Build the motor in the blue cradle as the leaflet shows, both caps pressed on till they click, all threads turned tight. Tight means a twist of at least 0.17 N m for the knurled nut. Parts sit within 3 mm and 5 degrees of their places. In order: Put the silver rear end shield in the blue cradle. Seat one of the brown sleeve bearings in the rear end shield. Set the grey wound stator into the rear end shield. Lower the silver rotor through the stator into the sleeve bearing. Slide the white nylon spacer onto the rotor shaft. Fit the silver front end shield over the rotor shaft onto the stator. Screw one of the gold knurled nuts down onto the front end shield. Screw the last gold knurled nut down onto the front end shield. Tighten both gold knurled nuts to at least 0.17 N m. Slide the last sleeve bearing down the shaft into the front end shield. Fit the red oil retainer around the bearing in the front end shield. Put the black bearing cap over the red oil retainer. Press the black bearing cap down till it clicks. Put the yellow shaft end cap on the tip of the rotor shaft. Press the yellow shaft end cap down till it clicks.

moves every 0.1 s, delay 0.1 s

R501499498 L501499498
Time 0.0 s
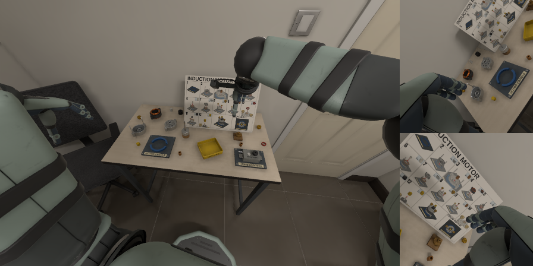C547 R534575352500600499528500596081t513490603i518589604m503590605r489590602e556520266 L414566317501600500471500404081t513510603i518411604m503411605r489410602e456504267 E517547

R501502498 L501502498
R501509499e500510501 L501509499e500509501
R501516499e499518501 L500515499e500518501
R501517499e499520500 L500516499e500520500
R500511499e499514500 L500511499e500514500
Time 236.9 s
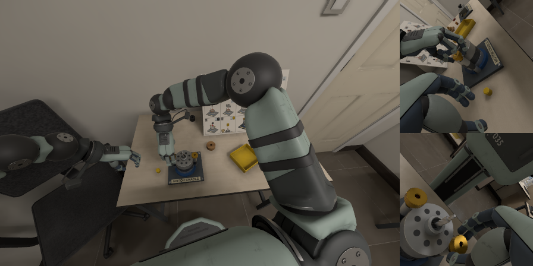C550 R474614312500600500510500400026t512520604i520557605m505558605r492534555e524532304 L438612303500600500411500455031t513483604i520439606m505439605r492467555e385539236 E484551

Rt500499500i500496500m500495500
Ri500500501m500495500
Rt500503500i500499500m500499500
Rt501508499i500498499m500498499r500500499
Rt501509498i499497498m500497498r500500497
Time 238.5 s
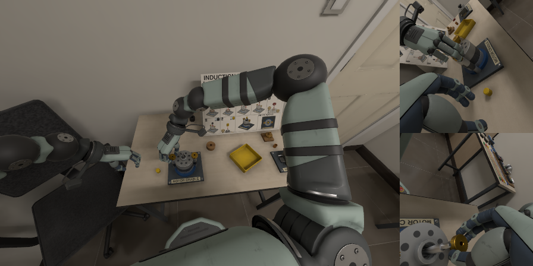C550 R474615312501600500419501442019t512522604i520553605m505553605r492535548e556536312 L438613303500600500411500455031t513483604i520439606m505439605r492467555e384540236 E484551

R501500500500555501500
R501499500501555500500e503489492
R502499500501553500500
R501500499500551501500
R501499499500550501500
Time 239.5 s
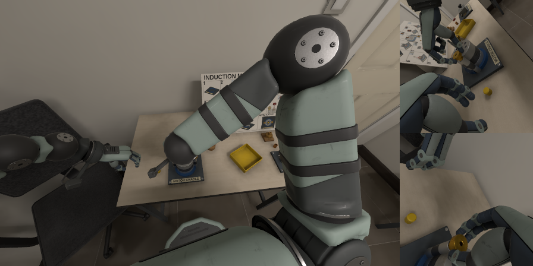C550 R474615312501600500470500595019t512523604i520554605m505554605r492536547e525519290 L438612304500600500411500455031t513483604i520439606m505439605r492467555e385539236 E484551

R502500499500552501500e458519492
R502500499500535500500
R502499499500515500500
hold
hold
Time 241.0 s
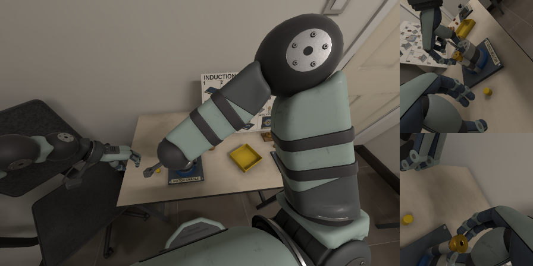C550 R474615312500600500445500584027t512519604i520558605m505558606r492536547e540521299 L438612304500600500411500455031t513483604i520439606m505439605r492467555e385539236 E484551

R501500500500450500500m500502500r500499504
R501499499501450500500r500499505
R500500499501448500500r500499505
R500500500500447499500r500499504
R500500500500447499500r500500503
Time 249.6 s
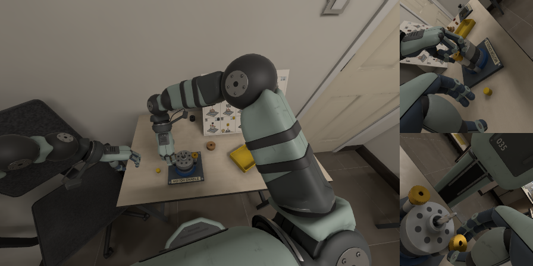C550 R474614312501600500517500401022t512521605i520555606m505556605r492534555e522532302 L438612303500600500411500455031t513483604i520439606m505439605r492467555e385539236 E484551

Ri500500499m500496501
Rm500495500
Rt500502500i500498500m500500499
Rt501507499i500495500m500498499
Rt501511498i499493499m500496498r500500497
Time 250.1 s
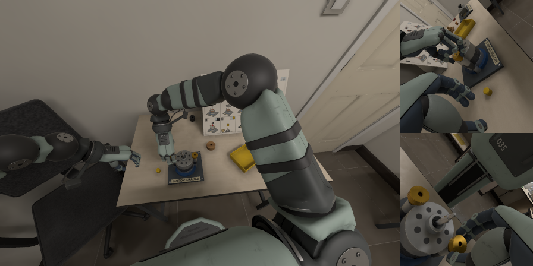C550 R474614312501600500517500401021t512520605i520554605m505553605r492534555e522532303 L438612304500600500411500455031t513483604i520439606m505439605r492467555e385539236 E484551

R501500500500508500500t501509498
R501500500500526501500
R501500500500542501500r500500498
R501500500500549501500r500500498
R500500500500550500500t501509498r500500498e548503513
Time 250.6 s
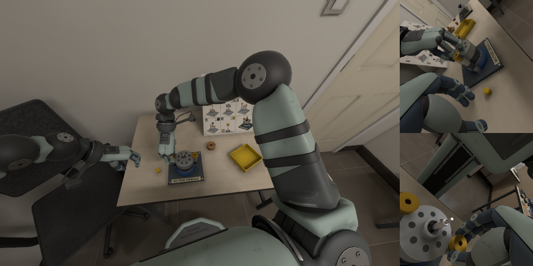C550 R474615312500600500475500403019t512521604i520553606m505553605r492534552e537532308 L438612304500600500411500455031t513483604i520439606m505439605r492467555e385539236 E484551

R500500500500550500500t501510498i499493498m500495498r500500498
R500500500500549500500t501509498i499494498r500500498
R500500500500550500500t502508498m500496498r500500498
R500500500501550501500i499495499r500501498
R501500500501550501500
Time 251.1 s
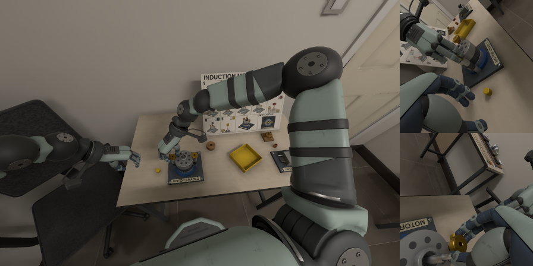C550 R473615312501600500408501460019t512521604i520552605m506552605r492534549e556531308 L438613304500600500411500455031t513483604i520439606m505439605r492467555e384540236 E484551

R501500499500550501500m499497499
R501500499500551501500i499495498r500501499
R501499499500550500500t503510498i499494498m499495499e475480484
R501499498500549500500t503511498m500495498
R501499499501543501500i498493498m500494498
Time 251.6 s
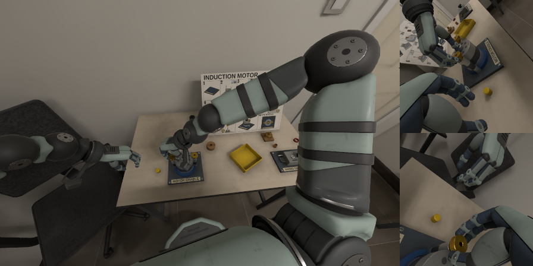C550 R474615312501600500412501547019t512522604i520552606m505553605r492536547e549521300 L438613304500600500411500455031t513483604i520439606m505439605r492467555e384539236 E484551

R501499499501524501500
R501499499500508500500
R501500499t504509498i499493498m500495498
Rt504508498
Rt503507498i499494498m500496498
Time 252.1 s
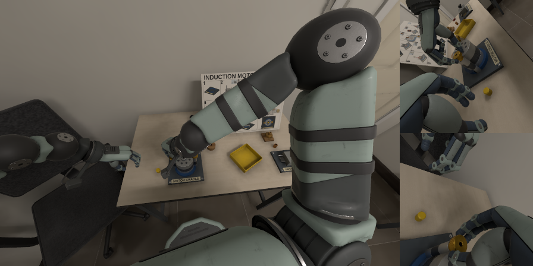C550 R474615312500600500430500571019t512522604i520553606m505553605r492536547e541518296 L438612304500600500411500455031t513483604i520439606m505439605r492467555e385539236 E484551

hold
Rt503509498
R501499498500508500500t503510498i499493498
R501499498500517500500t503511498m500495499
R501500498500515500500
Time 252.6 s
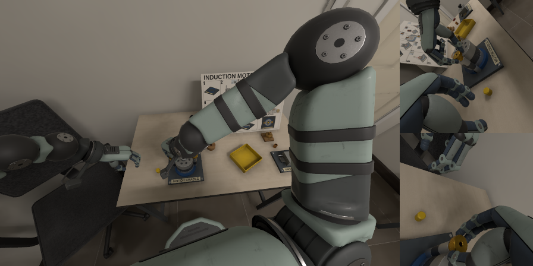C550 R474615312500600500436500576019t512522604i520552606m505553605r492536547e537517293 L438613303500600500411500455031t513483604i520439606m505439605r492467555e384539236 E484551

Rm500495498
R501500499500502501500
hold
hold
R501499498500510500500t503507499i499494498m500497499
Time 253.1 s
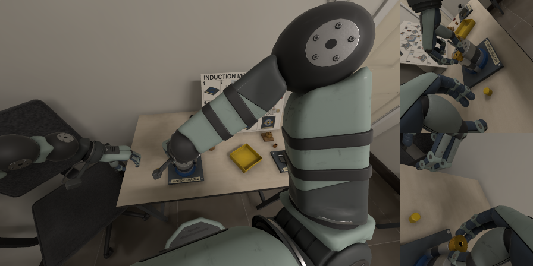C550 R474615312500600500444500583019t512522604i520552606m505553605r492536547e535516292 L438612304500600500411500455031t513483604i520439606m505439605r492467555e384539236 E484551

R501499498500518500500t503508498m500496499
R500500498500515500500t503510498i499493498
R501500499i499492498m499494498
Rt504510498
R501499499500500500500
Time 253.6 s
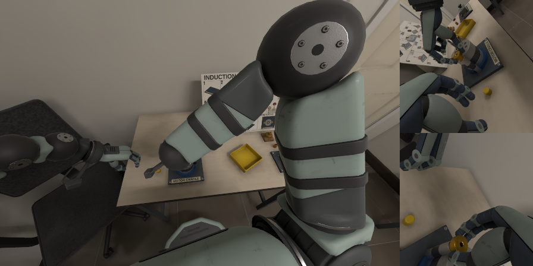C550 R474615312500600500460500591018t511522604i520552606m505553606r492536547e529516289 L438612304500600500411500455031t513483604i520439606m505439605r492467555e385539236 E484551

hold
hold
R501500499500510500500
R501500499500518500500
R501499498500514500500
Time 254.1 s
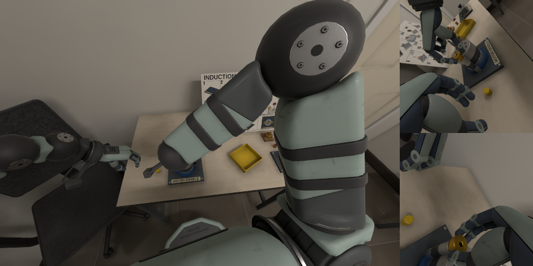C550 R474615312500600500468500595018t512522604i521552606m505553605r492536547e525516286 L438612304500600500411500455031t513483604i520439606m505439605r492467555e384539236 E484551

R501499498500506501500
R501500499
hold
R501499499500501500500
R501500499500510500500t504511498i498492497
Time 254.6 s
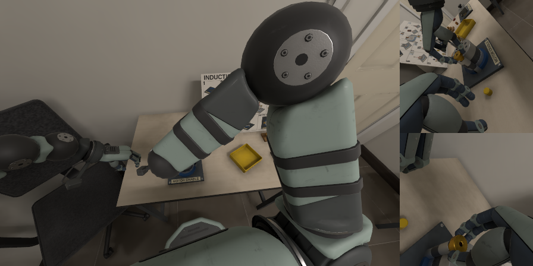C550 R474615312500600500477500597018t512522604i521552606m504553606r492536547e523516285 L438612304500600500411500455031t513483604i520439606m505439605r492467555e385539236 E484551

R501500499500518500500
R501499499500514500500
hold
R501500499500501500500
hold
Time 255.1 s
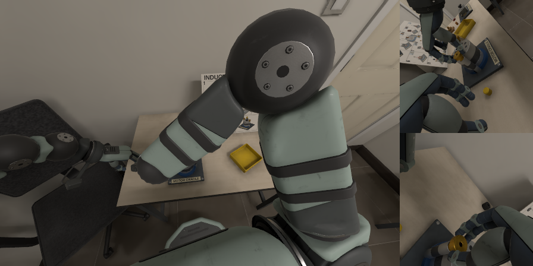C550 R474615312500600500494500600018t512521605i520552605m504553605r492536547e519516283 L438613304500600500411500455031t513483604i520439606m505439605r492467555e385539236 E484551

hold
R501499499500510500500
R501500499500518500500
R501500499500515500500
Rt505507498i499494498m501497499
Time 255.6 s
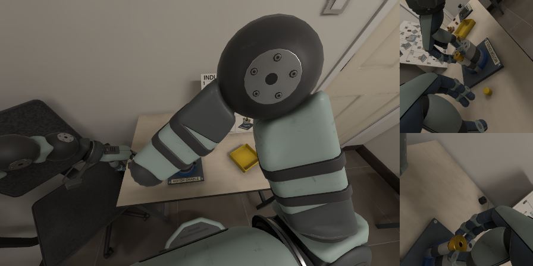C550 R474615312501600500510500600018t512522605i520552605m504553606r492536547e515518281 L438613304500600500411500455031t513483604i520439606m505439605r492467555e385539236 E484551

R501499499t505509498
Rt505510498i498493498
Rt505511497m500495498e500503505
Ri498492497e502507514
R501500499e504512521
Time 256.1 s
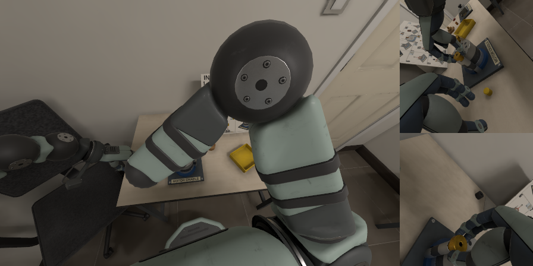C550 R474615312501600500512500599019t512522604i520552606m505553606r492536547e515519283 L438612304500600500411500455031t513483604i520439606m505439605r492467555e385539236 E484551

Re504515524
R501500499500501500500e503516523
R501499499500508500500e494511510
R501499499500517501500e486504494
R501500498501515500500
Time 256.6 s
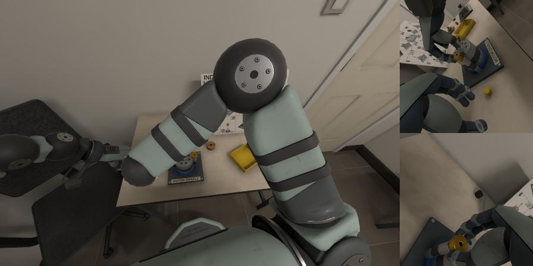C550 R474615312500600500520500598019t513521604i520552605m505553605r492536547e514524289 L438612304500600500411500455031t513483604i520439606m505439605r492467555e384539236 E484551

R500499498501507500500
hold
hold
Rt502506499i499495499m500497499
Rt500501500i500499500m500499500
